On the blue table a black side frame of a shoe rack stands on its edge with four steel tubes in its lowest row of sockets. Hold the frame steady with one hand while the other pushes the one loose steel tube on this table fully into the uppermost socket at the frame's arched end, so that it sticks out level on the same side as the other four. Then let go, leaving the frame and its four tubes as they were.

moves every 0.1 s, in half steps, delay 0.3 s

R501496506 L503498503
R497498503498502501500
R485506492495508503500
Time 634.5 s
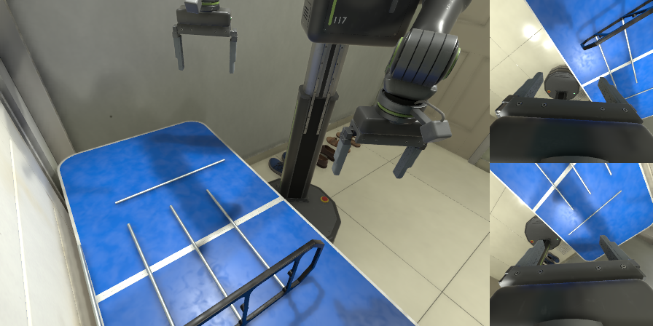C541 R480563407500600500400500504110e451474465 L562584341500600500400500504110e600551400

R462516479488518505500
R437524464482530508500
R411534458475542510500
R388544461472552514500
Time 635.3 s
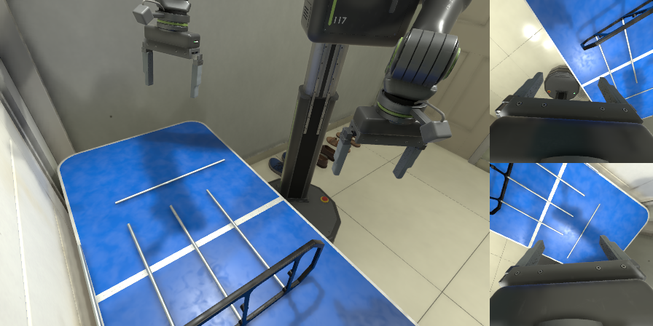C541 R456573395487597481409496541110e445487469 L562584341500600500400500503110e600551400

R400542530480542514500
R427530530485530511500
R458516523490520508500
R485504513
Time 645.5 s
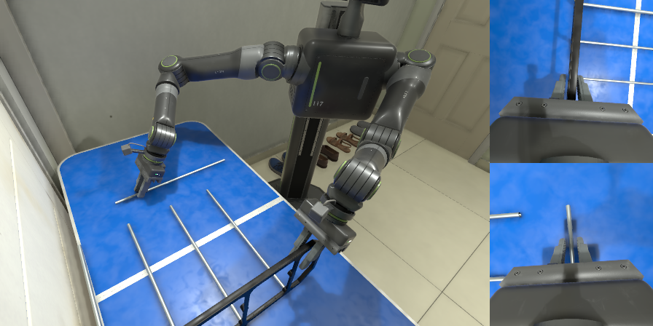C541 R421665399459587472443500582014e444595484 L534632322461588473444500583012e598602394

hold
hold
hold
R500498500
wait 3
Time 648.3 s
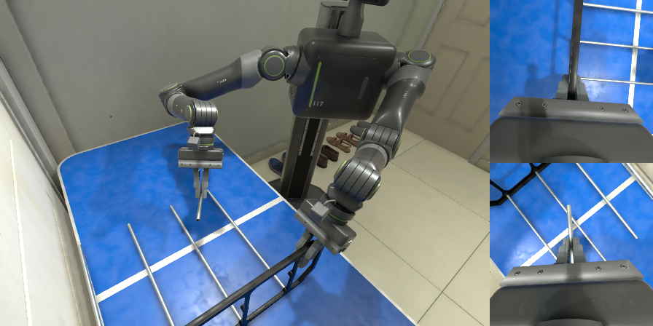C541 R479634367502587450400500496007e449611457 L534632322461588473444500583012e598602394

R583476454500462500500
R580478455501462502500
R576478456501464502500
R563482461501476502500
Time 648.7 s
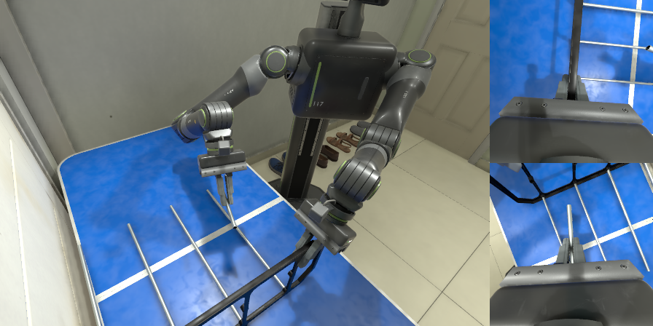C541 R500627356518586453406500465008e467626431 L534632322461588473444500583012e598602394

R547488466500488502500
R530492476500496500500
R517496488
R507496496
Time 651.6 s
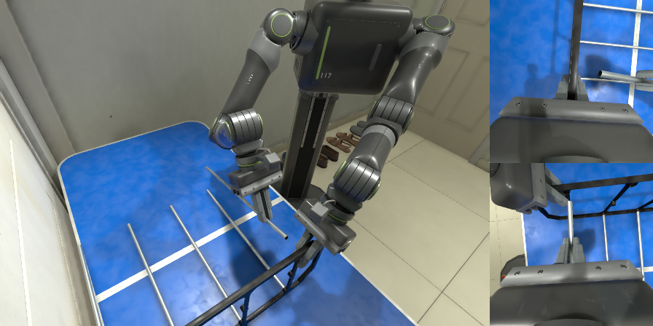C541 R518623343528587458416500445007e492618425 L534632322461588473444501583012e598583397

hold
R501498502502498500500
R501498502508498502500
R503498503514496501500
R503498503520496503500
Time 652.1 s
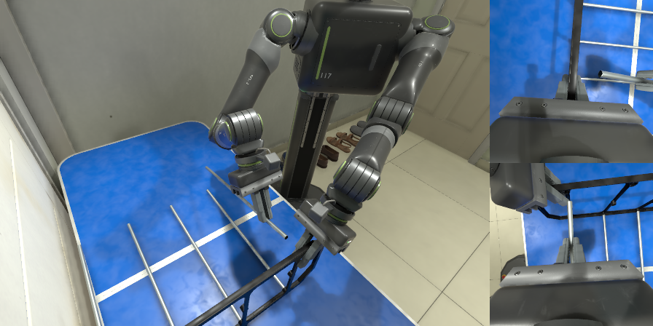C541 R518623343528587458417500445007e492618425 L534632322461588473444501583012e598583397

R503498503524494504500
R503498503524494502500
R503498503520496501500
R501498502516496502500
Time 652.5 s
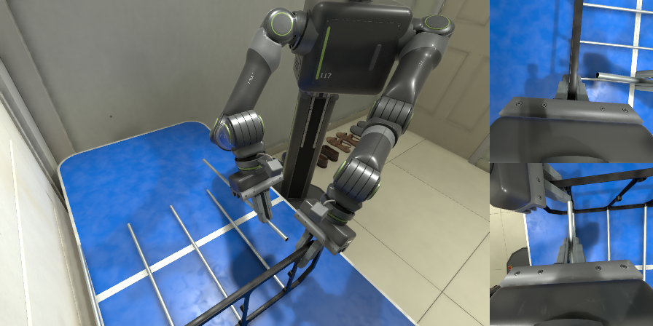C541 R518624343527591470418506443007e493616420 L534632322461588473444501583012e598583397

R501498502510498502500
R502498500506498501500
hold
hold
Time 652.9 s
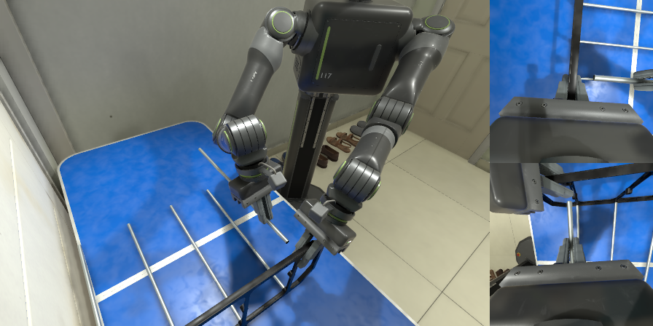C541 R518624343527595484420513441007e496611413 L534632322461588473444501583012e598583397

R504496499
R505496495
R509496490
R512496484
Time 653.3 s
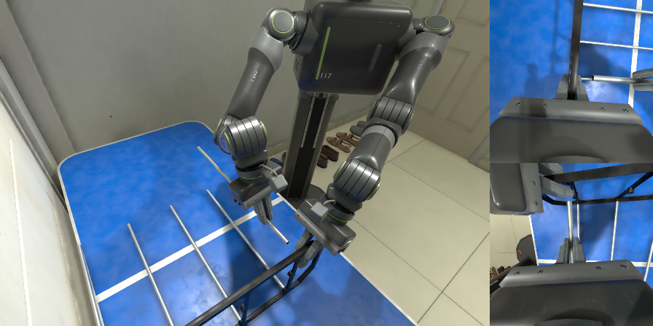C541 R518624343527595486421514441007e497611412 L534632322461588473444501583012e598583397

R514496483
R514498485
R511498488
R509496490
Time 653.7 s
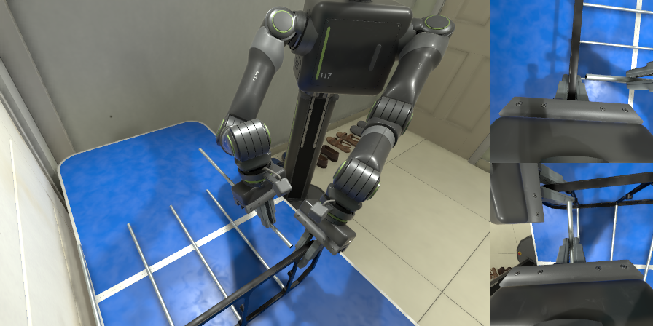C541 R520624339527595486421514441007e499609409 L534632322461588473444501583012e598583397

R508496494
hold
R509496498498500500500
R509496496
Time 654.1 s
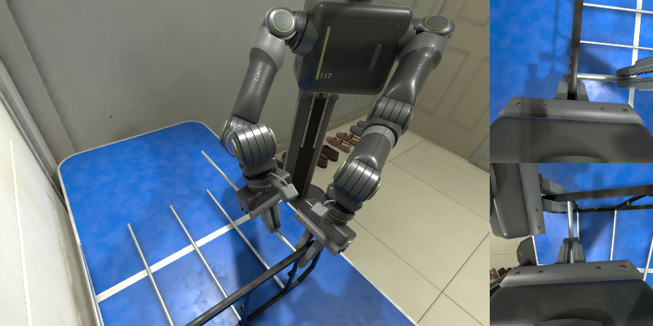C541 R522624337527595487421514441007e501608408 L534632321461588473444501583012e598583397

R510494494
R508494494497500497500
R512492493
R512492493
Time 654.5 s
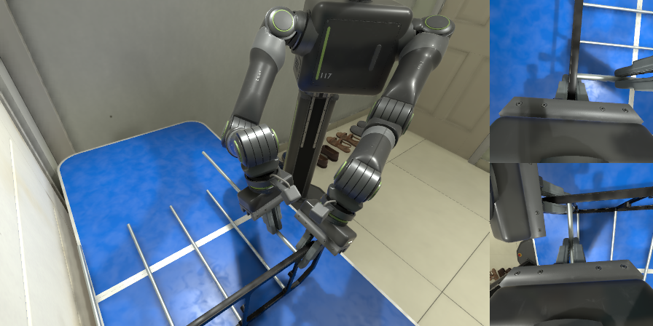C541 R523623336527595487420514441007e503608407 L534632321461588473444500583012e598583397

R512492495
R509492496
hold
R509492498495498497500
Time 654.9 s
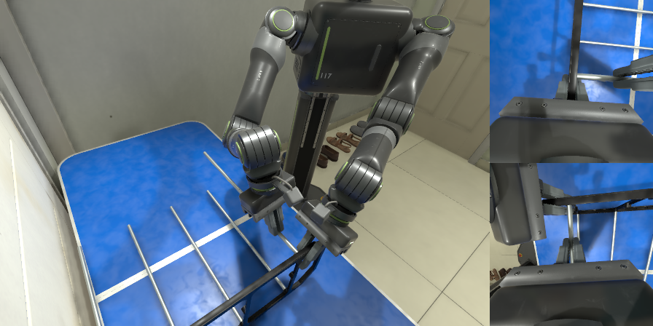C541 R523623335527595487420514442007e503608406 L535632321461588473444501583012e599583397

hold
R509492496 L495498513
L492498515502502500500
L490498518
R510492494495498497500 L489500522501504502500
L486500525503506503500
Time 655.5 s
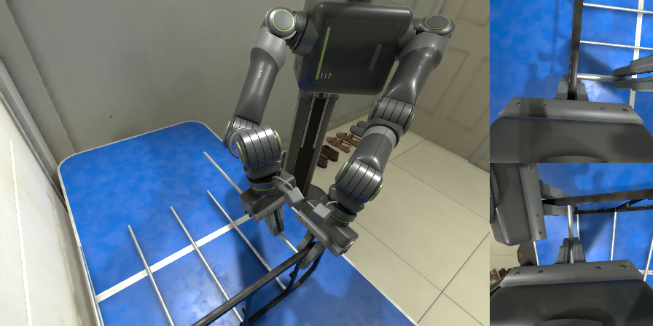C541 R523623335527595487420514441007e503608406 L535632321461588473444501583012e599583397

R512490493493498496500 L484498525
R512490493 L484498525
L484500525503508503500
L486500525
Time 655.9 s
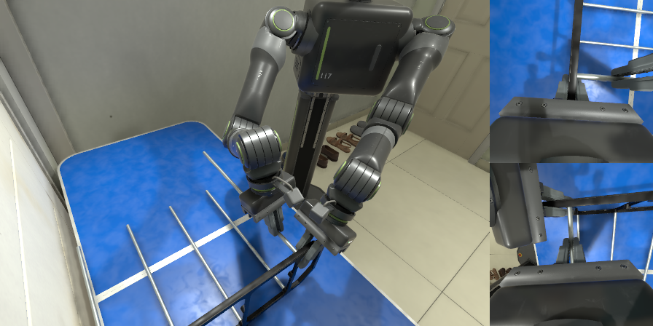C541 R523623335526596487420514441007e503607406 L534632321461588473443500582012e598583397

hold
hold
L488498524
R514492493 L491498520501504502500
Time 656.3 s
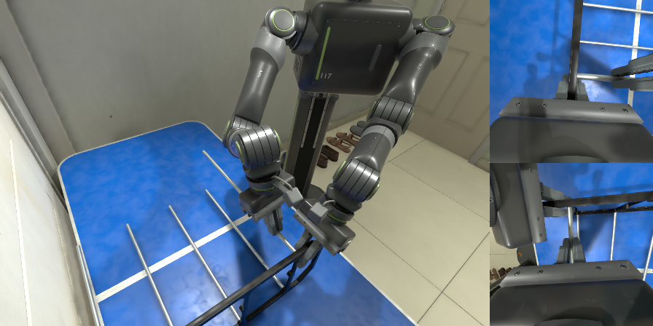C541 R523623335526596487420514442007e503607406 L534632322461588473444500583012e598583397

R512494495493498496500 L494498517
R507496497495500497500 L497498512502504500500
R504496499497500497500 L500498508500502500500
R504498501 L505498505
R501498502 L507496504500500500500
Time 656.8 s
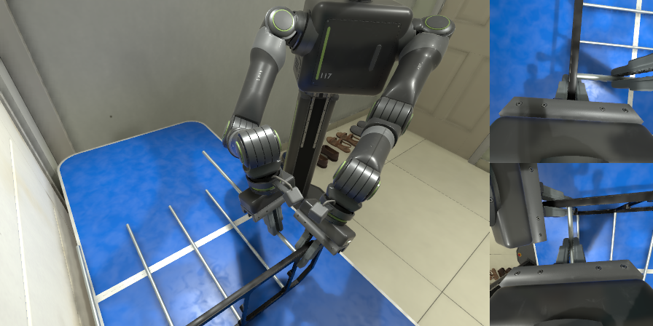C541 R523623335526596487420514441007e503608406 L534632322461588473444500583012e598583397

R501498504500500500500
L507496504
hold
hold
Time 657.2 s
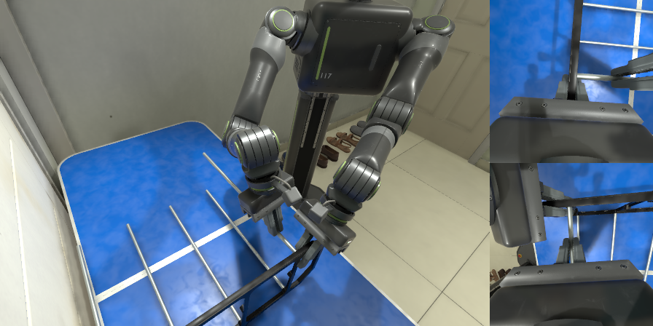C541 R523624335527595486420514441007e503608406 L534632321461588473444501583012e598583397

R501498504500498500510 L505498503500500500510
R501496502500498500512 L503496505502500500512
R501496502500500500500
hold
L504498507500500500500
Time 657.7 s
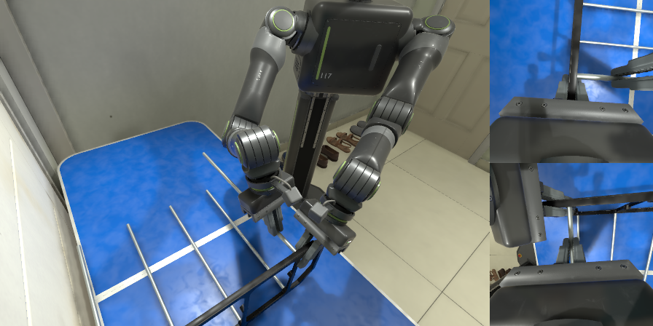C541 R523624335527595486420514441007e503608406 L534632322461588473444501583012e598583397

hold
hold
R501496502500500500512 L505494505500500500512
R501490502496500499500 L508488508502500499500
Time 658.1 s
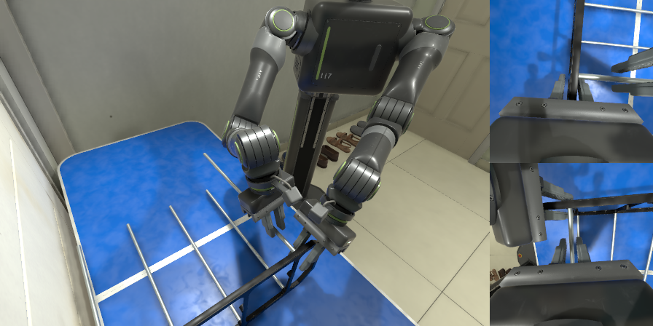C541 R523623335527595486420514441019e503608406 L534632322461588473444500583024e598583397

R500480500493500496504 L514480511503500495504
R497468503491500494500 L521466515504500493500
R492458506491500494521 L526456519506500493516
R489456510491500494500 L528450519506500491500
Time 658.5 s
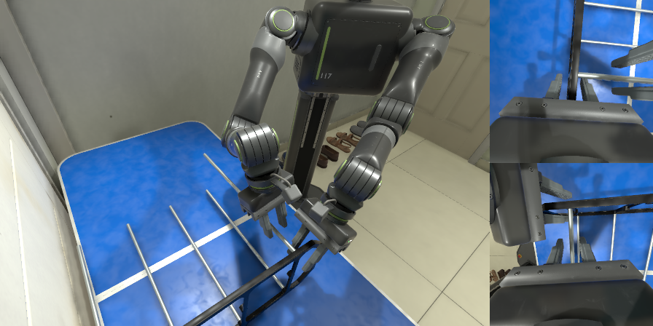C541 R523622335528595484420514441035e502608406 L535631322462589474444500583040e598583397

R489456514491500494500 L529450517506500491500
R486462517491500494500 L528454513506500491500
R485470519491500494500 L526458510506500491500
R490478516491500494500 L520468509504500493500
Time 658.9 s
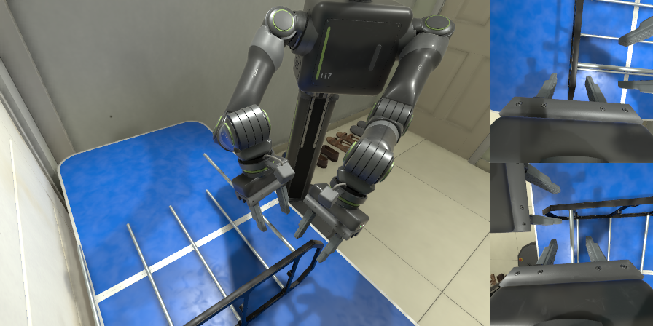C541 R521614336532592478421513440056e497606407 L540622325468592478444500583056e599584397

R495486511493498496500 L515482506503500495500
R499492506 L509492504
hold
hold
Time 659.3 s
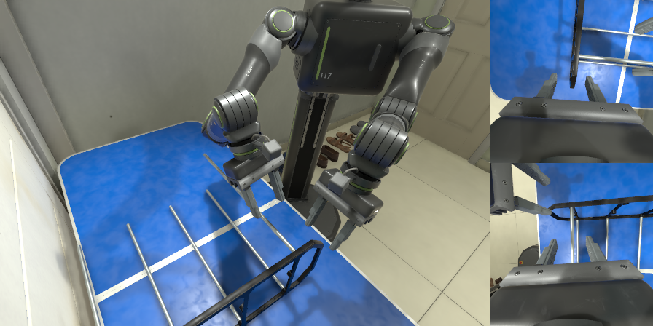C541 R517608340536589472422513439056e489604411 L544614327473595481444500583056e599582395

hold
L503498505
hold
hold
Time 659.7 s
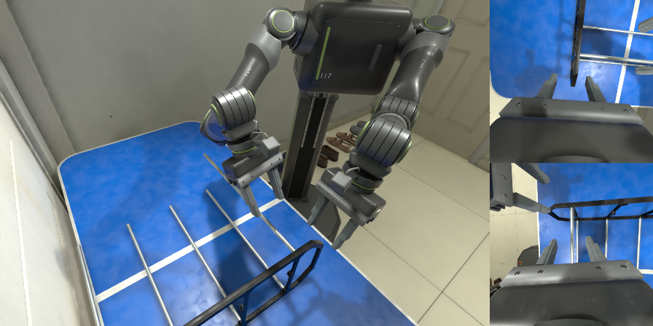C541 R517608340537589472422513439056e487604412 L545614326474595482444500583056e600581395

hold
hold
hold
hold
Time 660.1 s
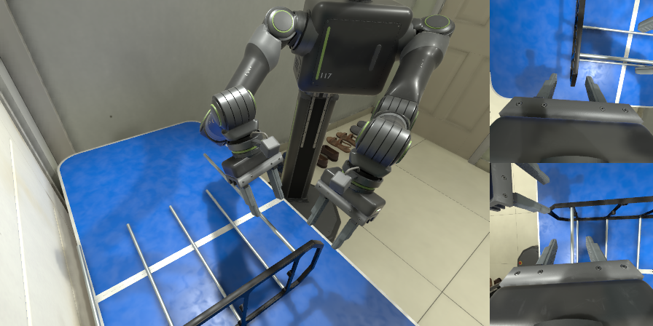C541 R517608340537589472422513439056e487604412 L545614327474595482444500583056e600581395

hold
hold
hold
hold
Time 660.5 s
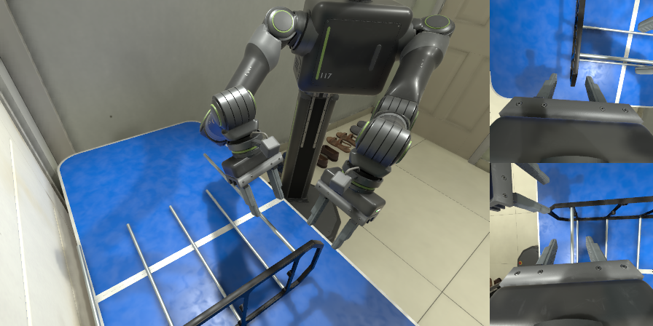C541 R517608340537589472422513439056e487604412 L545614327474595482444500583056e600581395

done
